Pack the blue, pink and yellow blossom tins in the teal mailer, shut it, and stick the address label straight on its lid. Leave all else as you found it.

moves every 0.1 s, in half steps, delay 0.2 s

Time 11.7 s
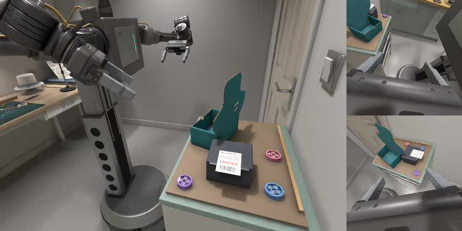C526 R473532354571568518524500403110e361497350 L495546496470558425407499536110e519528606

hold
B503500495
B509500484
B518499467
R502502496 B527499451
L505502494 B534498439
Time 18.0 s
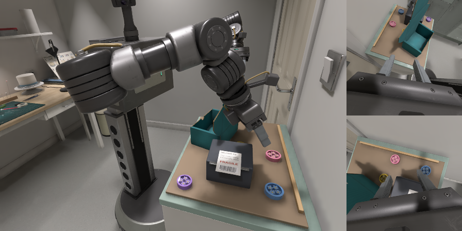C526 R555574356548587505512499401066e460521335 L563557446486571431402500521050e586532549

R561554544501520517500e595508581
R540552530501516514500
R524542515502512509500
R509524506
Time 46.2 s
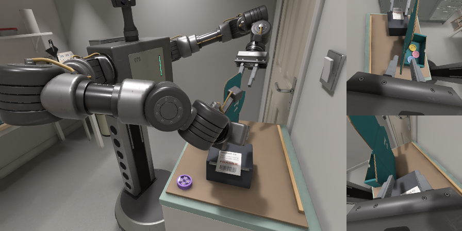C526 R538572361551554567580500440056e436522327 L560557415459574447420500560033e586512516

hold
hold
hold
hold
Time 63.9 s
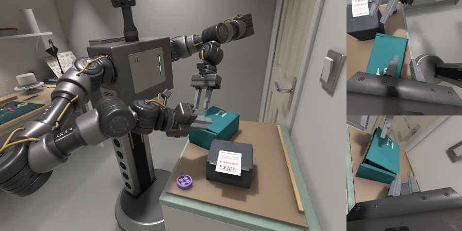C526 R523573377584540536552421467019e408565328 L519576412472583452425512565025e580511490

R543494497511510537500 L502534503506500511500
R542498506511510537495 L506520498
R540502512511512537492 L502506499501500502500e501500502
R539508518509512538500e598450516
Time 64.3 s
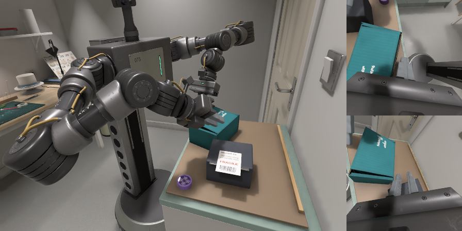C526 R532572376574558534568440457011e428555326 L517583415464583458424500566000e582518491

R540512522509512538493e590438519
R539518525508512537500e581426521
R539522531508512537500e578426526
R534528534505514536500e577430534
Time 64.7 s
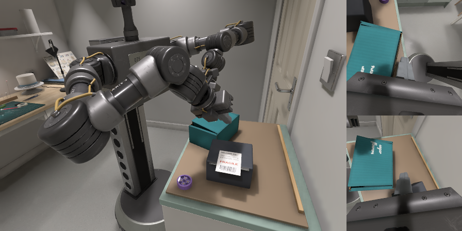C526 R540573379558574534577464447000e447544329 L517583415464583458425500566000e582518491

R532534538505514536500e577438542
R527546542505514536500e576448547
R522550541504512532500e572472548
R510546533501508524500e551494534
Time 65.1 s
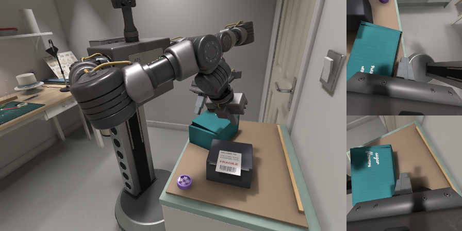C526 R547580387540585533578486439000e463530336 L517583415463583458425500566000e582519491

R499538521501506517500
R496522508
R497508502
hold
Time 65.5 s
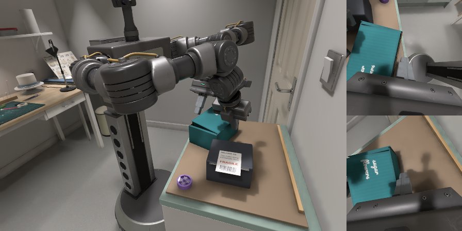C526 R549589393528591532575500434000e475527343 L517583415463583458425500566000e582518491

hold
hold
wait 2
R497498502
hold
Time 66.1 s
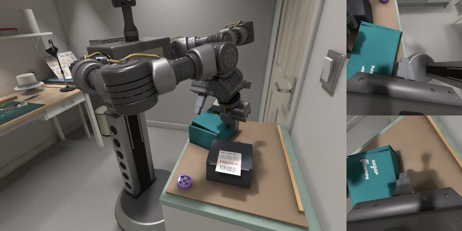C526 R549589393528591532575500434000e475528344 L517583415463583458425500566000e582518491

hold
hold
R496500505 L505500496
R493500508 L510500493
L511500491
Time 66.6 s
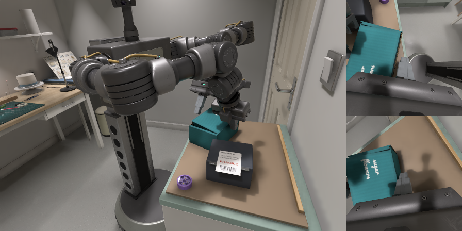C526 R548589393528591532575500434000e475528344 L517583415463583458425500566000e582518491

L508500491
L508500491
L507500492
L505492496
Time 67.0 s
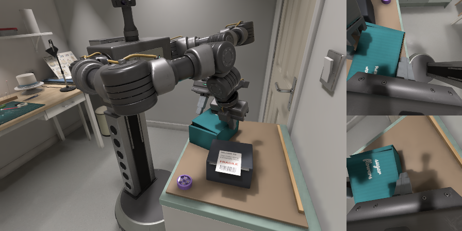C526 R547589394528591532575500434000e475528343 L519583414463583458425500566000e582519491

L503486498
R498498501 L503480498
L503480498
L505482496
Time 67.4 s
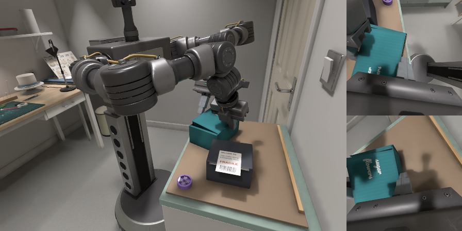C526 R547589394528591532575500434000e475528343 L520582412463583458425500566000e582518491

L505482496
L505482496
L505482496
L505482496
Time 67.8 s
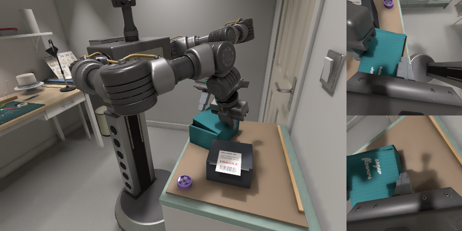C526 R547589394528591532575500434000e475528343 L520579412463583458425500566000e582515492

L505482496
L505484494
L505486494
L505490496
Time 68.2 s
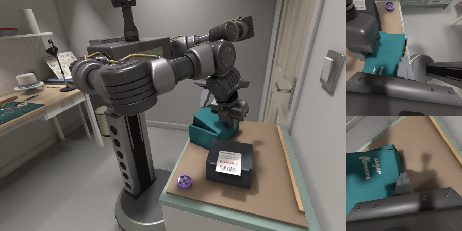C526 R547589394528591532575500434000e475528343 L521575411463583458425500566000e581513492

hold
L500500500
hold
hold
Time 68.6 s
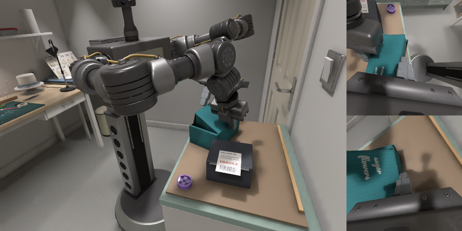C526 R547589394528591532575500434000e475528343 L522573410463583458425500566000e581512492

R498500501506500508500e502488503 L502496499
R497500502514500515500e510484510 L505490496
R497500502517500519500 L508486494
R498500504516500518500 L508486494
R497502502513500513500 L506488495
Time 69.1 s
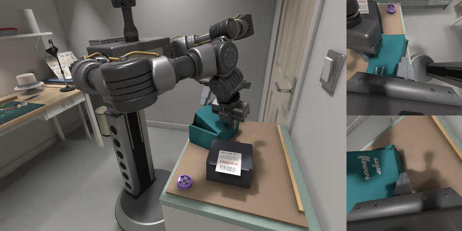C526 R547589394524591535575506434000e475526344 L522572410463583458425500566000e581511492

R497500502507500510500 L505488494
R497500502505500506500 L505488494
R498498501 L505490496
R506494495 L496492508
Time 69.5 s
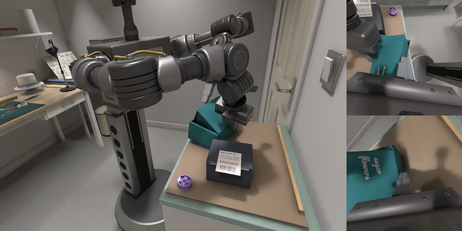C526 R547589394515589543574519435000e478526346 L524569409463583458425500566000e580509492

R514490489 L487494520
R518490484e510480513 L480494530
R518488481e506474511 L480494533
R515480473501498494500e493470500 L477494533
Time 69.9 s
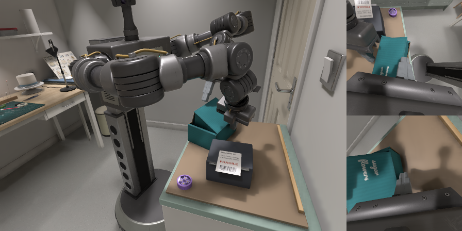C526 R548588393514589544573521435000e479525347 L523567410463583458425500566000e580508493

R506470462501496489500 L479494531
R489464446501496479500 L482494539498502501500
R474460437504494472510 L491492547498504501500e510492543
R463462435503494465509 L516488563495506504500
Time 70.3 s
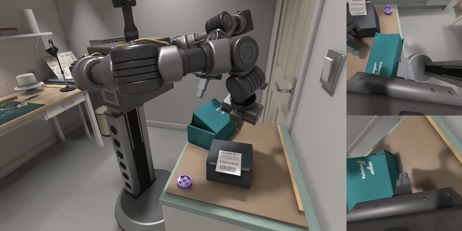C526 R551585389515588545575520436000e478520347 L520566416464583458425500566000e581507496

R458468442502494463527 L543484576492508503518
R456476448499494463500 L571492579491508504500
R454480457498494464539 L585502568492506506534
R450486460498496464500 L596520547493502508500
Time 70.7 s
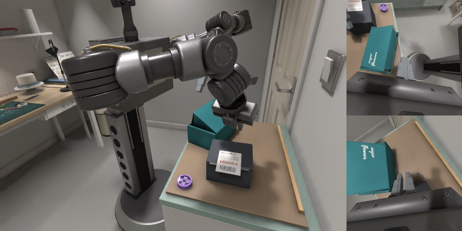C526 R545577375534581547580502440008e459521335 L522564429461581456427502568000e584508511

R446490466498496464530 L597534521495498506500
R439494473496498462500 L587548492496494508500e505544536
R438496485495498464500 L568552468498492507500
R438502502495498464500 L538542458500492503500
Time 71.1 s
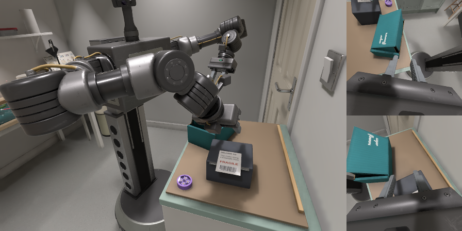C526 R535574367552571547580480443055e436528326 L540567439456576452428502569034e587518533

R442504517494498462500 L514528462501492502500
R451506535493500465500 L499512476
R465504547494500469500
R486502548496500475500
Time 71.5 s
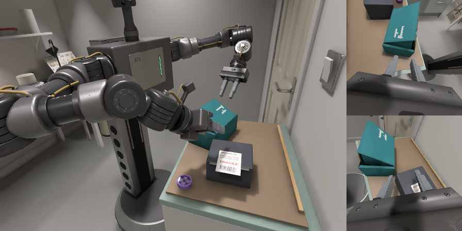C526 R523574367568557545572457445056e413536324 L550575433456574450425500566034e588524530

R502500536498500484500
R507500520498500491500
hold
hold
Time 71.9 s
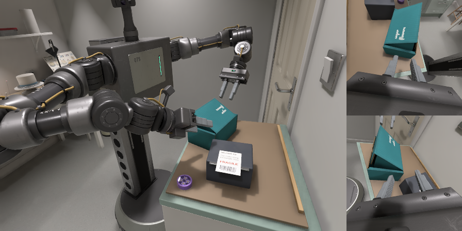C526 R518574375578546543563444446056e405542324 L549576432456574449424500565034e588524529

hold
hold
hold
L489490499498500497500
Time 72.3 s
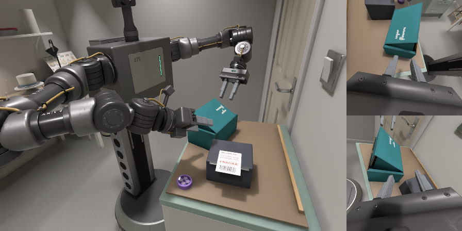C526 R519574376579545543562442447056e405542324 L549576431457574449424500565034e588524529

L475478497496502495500
L457464490493502490500
L445460481492502486527
L436464463490502480500
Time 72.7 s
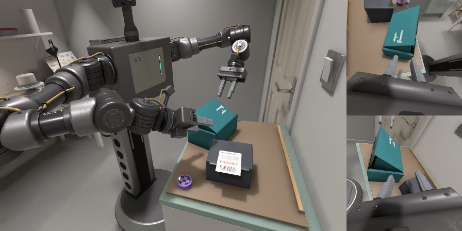C526 R519574376578545543562442447056e405542324 L546573431458575448424503565034e588523529

L433478445490500477540
L438502432491498474530e483460395
L447524425492496473500
L461538432493496475500
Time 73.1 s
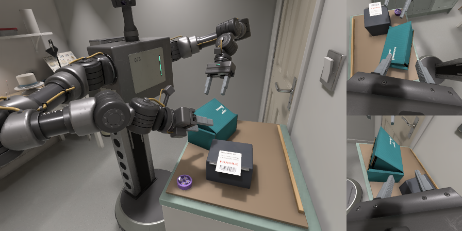C526 R519574376578545543562442447056e405542324 L534567422469576443426518565071e587516518

L471544446496496478500
L482540463497496487500
L487532477498496494487
L494522489496498495500
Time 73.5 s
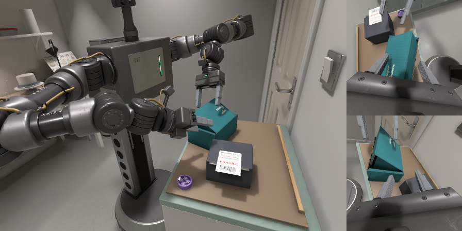C526 R519574376578545543562442447056e405542324 L526575409483578440429532562079e582512495

L499516496495500494486
R498500501 L503510498
L502508499501500502500
L500508500506500508500
